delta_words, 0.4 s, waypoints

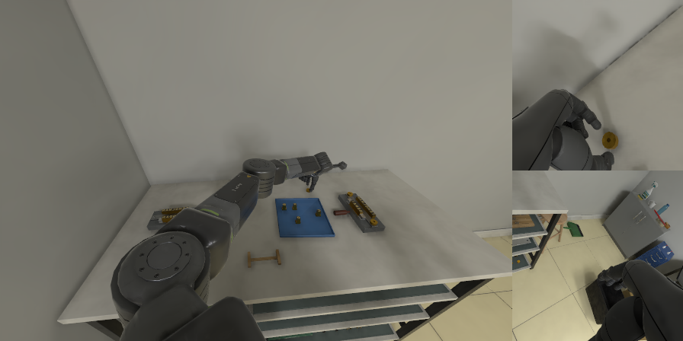R 480 265 -230, 0 100 0, 82 0 57, 96, tips 15 -12 123, 21 106 124, 4 106 125, -13 107 122, -28 104 102. L 255 539 676, 0 100 0, 5 0 -100, 21, tips 15 -22 124, 15 -71 125, 6 -44 74, -10 -40 66, -22 -39 59. Base. Head 56 32. Camera 576, -1 54 84, 100 2 0

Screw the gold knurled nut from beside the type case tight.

R right 0 tipaway 0 L down 20 away 2 tipaway 0 close 1t500500500i500500500m500500499r500500500l500500500 B500500500
